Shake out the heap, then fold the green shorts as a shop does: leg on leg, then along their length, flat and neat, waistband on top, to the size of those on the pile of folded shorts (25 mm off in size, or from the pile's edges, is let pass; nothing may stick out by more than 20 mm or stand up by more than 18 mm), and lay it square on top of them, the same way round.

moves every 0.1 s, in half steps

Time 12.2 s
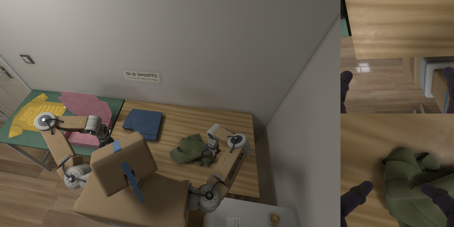C553 R552815393500600499400500494070t500456646i500543647e569710354 L394771385500600500598500482126t500575646i500426647e345683375

R502532501e491538505
R500530496e491530505
R500530496
R499530497
R501528498500500500500
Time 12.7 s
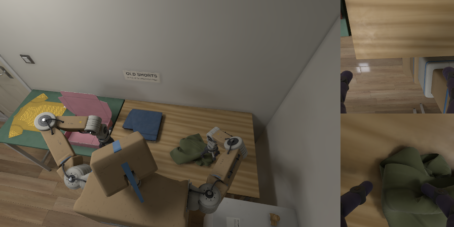C553 R552824393500600500400500493070t500456646i500543647e567718354 L394771385500600500598500482126t500575646i500426647e345683375

R501516498
hold
hold
hold
Rt500505500i500495500
hold
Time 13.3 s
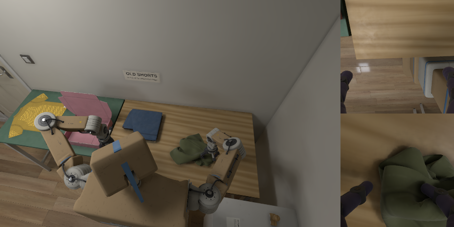C553 R553827394500600500400500493068t500457646i500542647e566720355 L394771385500600500598500482126t500575646i500426647e345683375

Rt500505500i500495500
Rt500505500i500495500
Rt500505500i500495500
Rt500505500i500495500
Rt500505500i500495500
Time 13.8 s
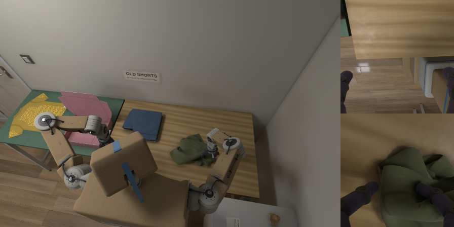C553 R552827394500600500400500493053t500465646i500535647e566720355 L394771385500600500598500482126t500575646i500426647e345683375

Rt500505500i500495500
Rt500505500i500495500
Rt500506500i500495500
Rt500506500i500495500
Rt500506500i500495500
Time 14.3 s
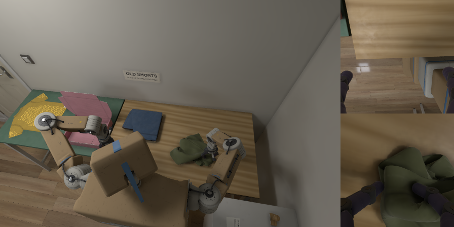C553 R553827394500600500400500493039t500474646i500529647e566720355 L394771385500600500598500482126t500575646i500426647e345683375

Rt500506500i500495500
Rt500506500i500495500
Rt500506500i500494500
Rt500506500i500494500
Rt500506500i500494500
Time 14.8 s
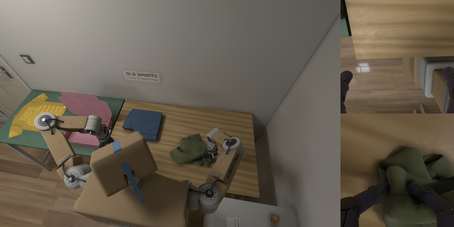C553 R553827394500600500400500493022t500483647i500522647e566720355 L394771385500600500598500482126t500575646i500426647e345683375

Rt500506500i500494500
Rt500506499i500494499
Rt500506499i500493499
Rt500506499i500494499
Rt500505500i500494500
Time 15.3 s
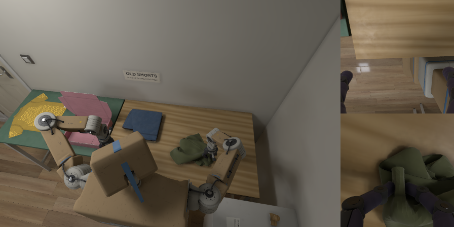C553 R552827394500600500400500493009t500491646i500516647e566720355 L394771385500600500598500482126t500575646i500426647e345683375

Rt500505500i500494500
Rt500506499i500493499
Rt500507499i500492498
Rt500503499i500494498
Rt500513493i500477489
Rt500524485i500461477
Rt500531478i500453466
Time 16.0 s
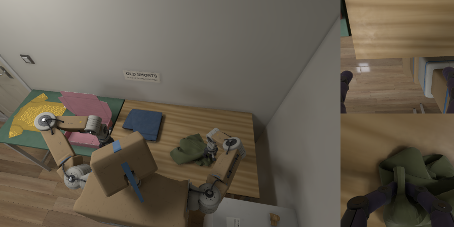C553 R552827394500600500400500493001t500496646i500514647e566720355 L394771385500600500598500482126t500575646i500426647e345683375

Rt500530479
Ri500454467
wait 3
R496476498502502501500 L507490508508502497500e503488497
R494456499505502504500 L515482516516504494500e503478493
R492448498504502506500 L517478516520504494500e503480493
R492448498504504506500 L518480519520504494500e504486495
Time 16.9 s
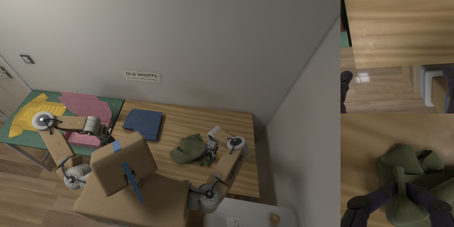C553 R551818394497600502400497494001t500496646i500514647e570715353 L397768389504599511598499480126t500575646i500426647e345679374

R492446498505504504500 L517480521520506494500e502492496
R494446499505504504500 L517480521520506494500
R491446500504502506500 L518480519521506492500e501490494
R492448498502502505500 L521482516519506493500e518448484
R494452499502502505500 L520486514516506494500e556392464
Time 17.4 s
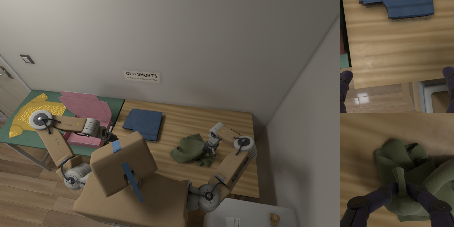C553 R549805394493600507400493497001t500496646i500514647e575707349 L402764395511596528596497474126t500575646i500426647e347673372

R496460500503502503500 L509484515513502495500e561394458
R496468498503502503500 L499486511508500497500e530448472
R496478498
L498498499501500498500
hold
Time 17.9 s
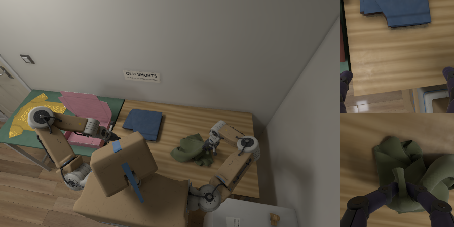C553 R548799395491599508400491498001t500496646i500514647e577703347 L403762398512594532596497473126t500575646i500426647e355659366

hold
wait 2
L500496496
R500498496
L499496497
hold
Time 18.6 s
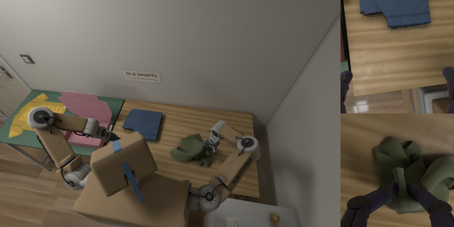C553 R548800394491599508400491498001t500496646i500514647e577703347 L403762397512594532596497473126t500575646i500426647e354659365

hold
R499492497502502501500 L500498500
R496472498503502503500 L506500516504504502500e502512514
R491452500506504507500 L514500533506506501500e499526526
R491444500507504510500 L518500543507508499500e497534530
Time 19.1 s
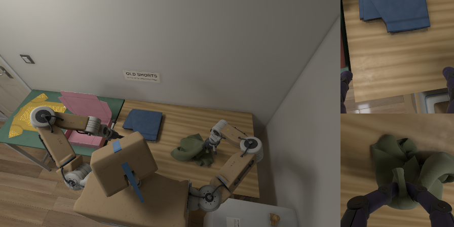C553 R547793395487599511401487500001t500496646i500514647e579701345 L405762403513593534595498470126t500575646i500426647e354661368

R491444500507504510500 L517502545507508499500e497534530
R491442500505504509500 L517502545509508500500e500534529
R489442499505504509500 L518500543509508500500e501536527
R489444499507504510500 L516500542509508500500e500536524
R489444499507504510500 L518500543509506500500e503534523
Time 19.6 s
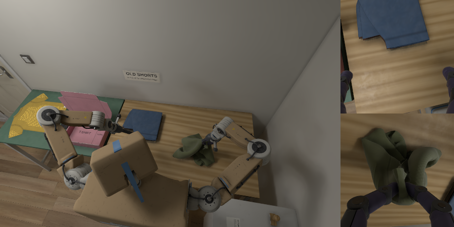C553 R544779395480596517402479502001t500496646i500514647e583695338 L410763416516590540593500463126t500575646i500426647e354670375

R486442502507506510500 L520496542509502495500e502532521
R481442502506506511500 L524492539510498492500e500532520
R479442503508504512500 L525490538513496491500
R477444503508504512500 L526490538514496489500
R477444503507506514500 L526490538512496488500
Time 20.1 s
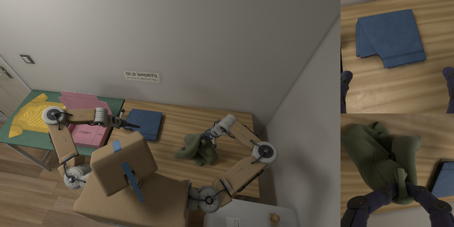C553 R539764397471593525405469505001t500496645i500514647e586691333 L417762427521585549593497465126t500575646i500426647e355677379

R477444503507506514500 L525492538511496490500
R479442503508506512500 L525490538511496490500
R479444502508506512500 L525490536511496490500
R479444503508506512500 L525490536513496491500
R477444503507504514500 L525490536513496491500
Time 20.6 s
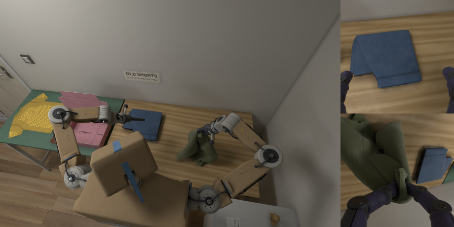C553 R533749399462587533410458508001t500496645i500514647e588689329 L424760438526577558594492468126t500575646i500426647e358680383

R477444503507504514500e500486491 L525490538511496490500
R479448503506506511500 L524490535511498490500
R487466500504504506500 L515494520508498493500
hold
Rt500529480
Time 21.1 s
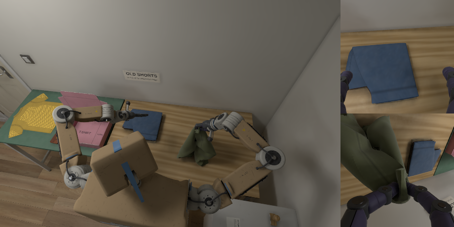C553 R530741400458583537413452509001t500496645i500514647e588686327 L429759445529572563594488469126t500575646i500426647e361683385

L497496497
hold
hold
R496496498502500501500 L496498498
hold
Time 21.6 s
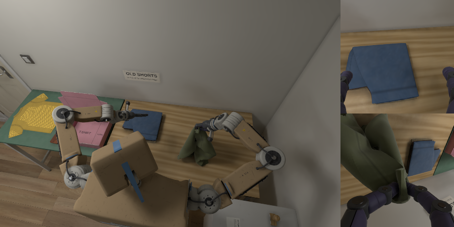C553 R530741400457583537413451509001t500496645i500514647e588686327 L428759445530572563594488469126t500575646i500426647e360683385

hold
hold
hold
hold
hold
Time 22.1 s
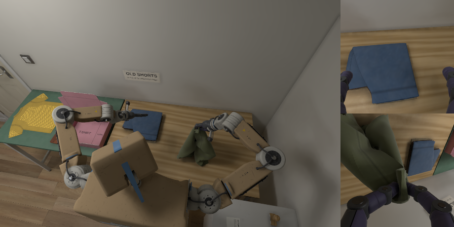C553 R530741400457583537413451509001t500496645i500514647e588686327 L428759445530572563594488469126t500575646i500426647e360683385

hold
hold
hold
hold
hold
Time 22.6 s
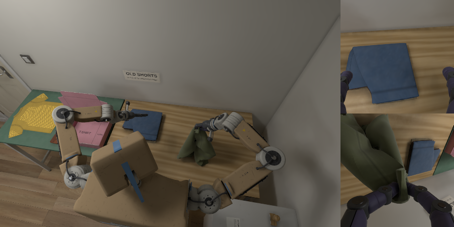C553 R530741400457583537413451509001t500496645i500514647e588686327 L428759445530572563594488469126t500575646i500426647e360683385

hold
hold
hold
hold
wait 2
R494478499503502503500 L504486486502508495500t500496500i500505500
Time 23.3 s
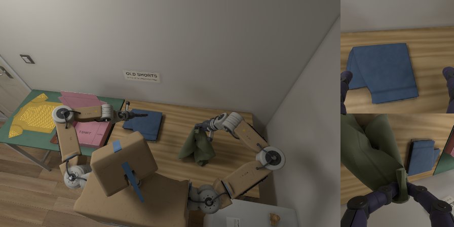C553 R530741400457582537413451509001t500496645i500514647e588686327 L428758445530572563594488468126t500574646i500426647e359683384

R491460500506504507500 L509474476505516489500t500488500i500512500
R490452502508504510500 L509470471508520486500t500488500i500512500
R490452502508504510500 L511472472507518485500t500490500i500511500
R490452502508506510500 L512472473507518485500t500493500i500510500
R489452504508506510500 L512472473507520485500t500495500i500504500
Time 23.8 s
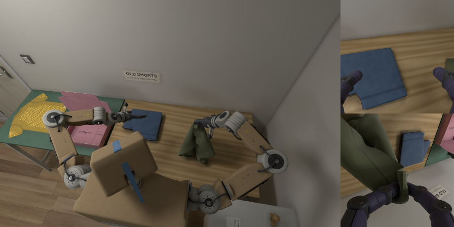C553 R527730401453576544418444509001t500496645i500514647e589685324 L432752438547564561586480454101t500559646i500442647e349685380

R491454505507504510500 L511472472507520485500t500495500i500504500e463514479
R492452503507504510500 L511470472507520484500t500502500i500505500
R490454502509506509500 L512472473507518485500t500491501i500523499
R490454502509506509500 L512474475507518485500t500498500i500501500
R492454503508504510500 L512472473507520485500t500491500i500509500
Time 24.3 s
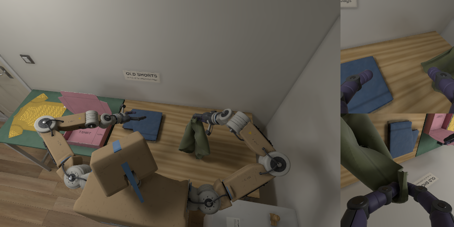C553 R525718403449569551423436509001t500496645i500514648e590684322 L436745431565553555574473438078t500552647i500457647e340690374

R492452503508504510500e499490493 L512472473507520485500t500502499i500490500
R490454502508506510500 L519472469506520483500
R490454502508506510500 L523470464503520479500
R490452502508504510500 L526468463503520479500
R492452503507504508500 L527468464504520477500
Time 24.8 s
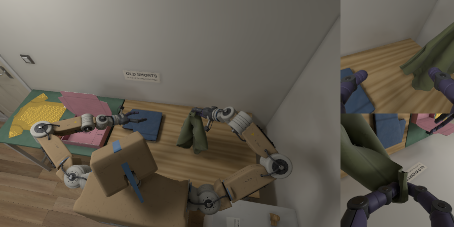C553 R523706405445560558430429507001t500496645i500514648e590683320 L442737423581539543556465425089t500553646i500448647e335695370

R492454503507506508500 L527470466504520477500
R489454504508506510500 L525470465505520480500
R490454502508504510500 L525468465505520480500
R490454502508504510500 L527468464504520477500
R490452502508506510500 L527468464504520477500
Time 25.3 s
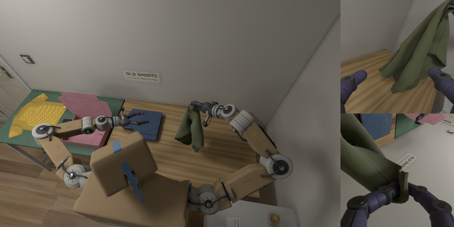C553 R520694406443551564437423505001t500497645i500514648e589681320 L449728414594521528535459415089t500553646i500448647e334699370

R492454503509506509500 L527470464503520479500
R492454503509504509500 L527470464505520480500e518512519
R492456503507504510500 L527472466505520480500e519508520
R496472500506504507500 L514482478502512486500
R497490497 L504492491
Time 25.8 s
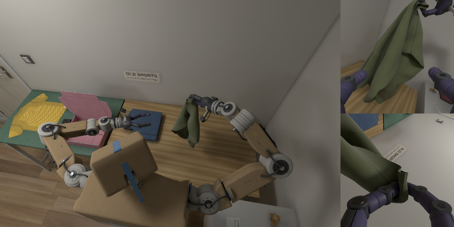C553 R519684408442543570443418503001t500497645i500514648e589680320 L456722406599504513514458410089t500553646i500448647e337702374

hold
hold
R499496497
hold
hold
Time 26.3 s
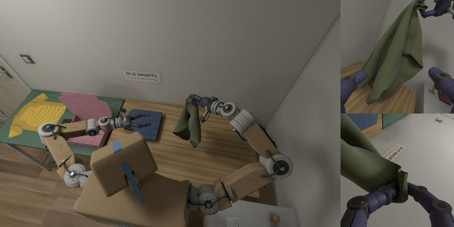C553 R518684408442542570443418503001t500497645i500514648e589680320 L456721405599503513513458410089t500553646i500448647e337702374

L501500498
hold
R500496496500500500500
hold
R499496497
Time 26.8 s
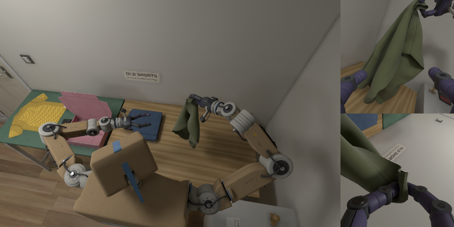C553 R518684408442542570443418503001t500497645i500514648e589680320 L456722406599503513513458410089t500553646i500448647e337702374

hold
hold
hold
hold
hold
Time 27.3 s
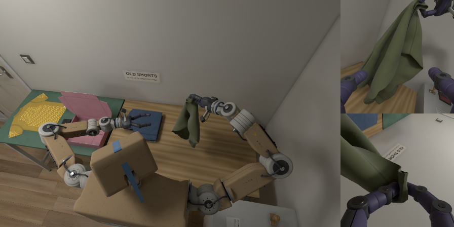C553 R518684408442542570443418503001t500497645i500514648e589680320 L456722406599503513513458410089t500553646i500448647e337702374

hold
hold
hold
hold
hold
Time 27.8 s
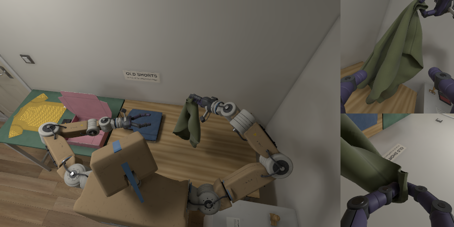C553 R518684408442542570443418503001t500497645i500514648e589680320 L456722406599503513513458410089t500553646i500448647e337702374

hold
hold
hold
hold
hold
hold
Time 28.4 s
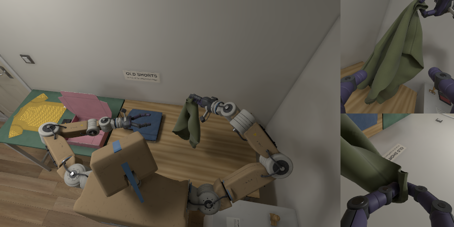C553 R518684408442542570443418503001t500497645i500514648e589680320 L456722406599503513513458410089t500553646i500448647e337702374

hold
hold
hold
hold
hold
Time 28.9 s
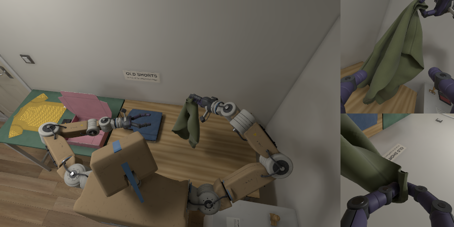C553 R518684408442542570443418503001t500497645i500514648e589680320 L456722406599503513513458410089t500553646i500448647e337702374

hold
hold
R499496497500510500500
R501496498500518500500
R501496498500522500500e492482498
R498496499500524500500
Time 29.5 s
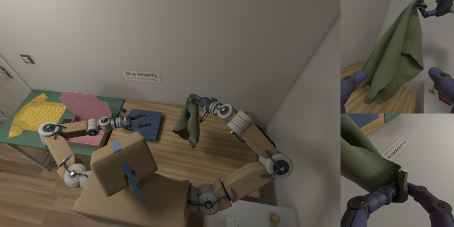C553 R519684408450543575444418509001t500497645i500514648e588678320 L456722406599503513513458410089t500553646i500448647e337702374

R498496499501524498500
R500496500503522499500
R500496500502522501500
R501496498500524500500
R501496498500524500500
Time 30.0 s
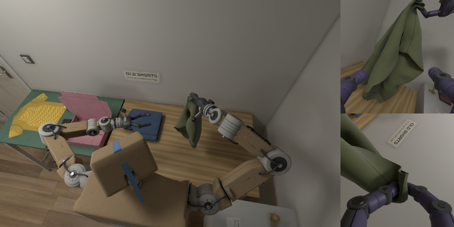C553 R520684409469542585447418522001t500497645i500514648e583670322 L456722406599503513513458410089t500553646i500448647e337702374

R498496499500522500500
R500496500501522498500
R500498500501524498500
R501498498500524500500e464458508
R501496498500522500500e460452497
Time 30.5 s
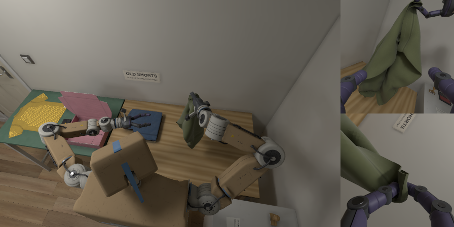C553 R520684410486542589452418531001t500496645i500514648e576663324 L456722406599503513513458410089t500553646i500448647e337702374

R501496498500524500500e455452497
R500496500500524500500e450454499
R500496500500522500500e448456498
R500496500500522500500e445458499
R500496500500522500500
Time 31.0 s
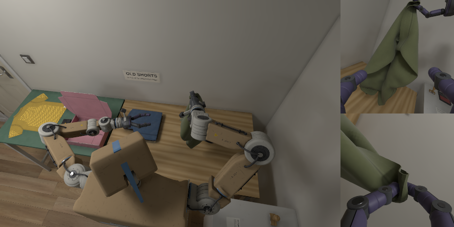C553 R520684411504543590460418541001t500496645i500514648e563650323 L456722406599503513513458410089t500553646i500448647e337702374

R500496500501524498500e440468506
R503498499501524498500e436468500
R501496498500522500500
R500496500500522500500e438476505
R502498501500522500500e438478500
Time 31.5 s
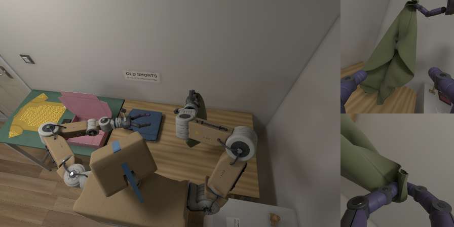C553 R521684412523543587469418548001t500496645i500514647e547643323 L456722406599503513513458410089t500553646i500448647e337702374

R503496499502514501500
hold
hold
L504496495
hold
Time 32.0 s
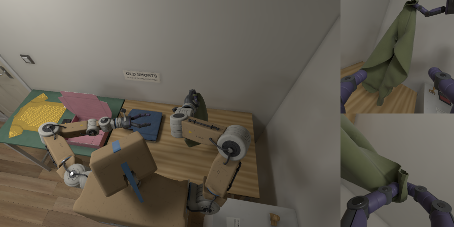C553 R521684413529542586473418550001t500496645i500514647e543641323 L456722406599503513513458410089t500553646i500448647e337702374

hold
hold
R502496495
hold
hold
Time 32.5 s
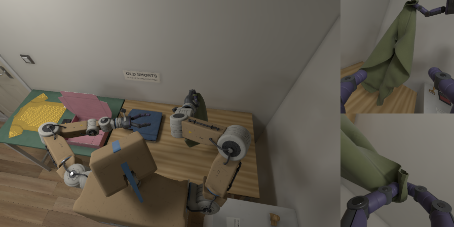C553 R521684412529542586472418550001t500496645i500514647e543641323 L456722406599503513513458410089t500553646i500448647e337702374

hold
hold
hold
hold
hold
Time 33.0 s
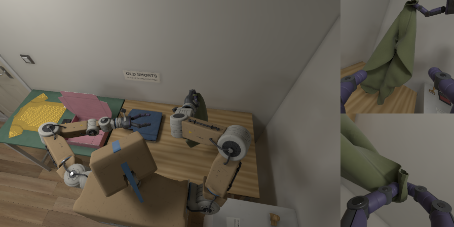C553 R521684412529542586472418550001t500496645i500514647e543641323 L456722406599503513513458410089t500553646i500448647e337702374

hold
hold
hold
hold
hold
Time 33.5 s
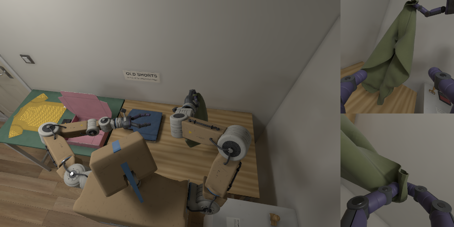C553 R521684412529542586472418550001t500496645i500514647e543641323 L456722406599503513513458410089t500553646i500448647e337702374

hold
hold
hold
hold
hold
